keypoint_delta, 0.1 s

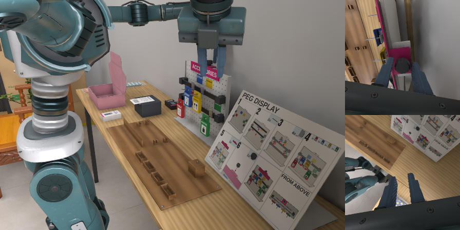R 79 134 545, 11 91 40, 96 1 -28, 22. L 158 252 1188, -1 100 -2, 99 1 12, 36. Base. Camera 574, 0 39 92, 100 0 0

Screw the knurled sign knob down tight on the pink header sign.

R500500500 L500499499505500508495500491 B500500500
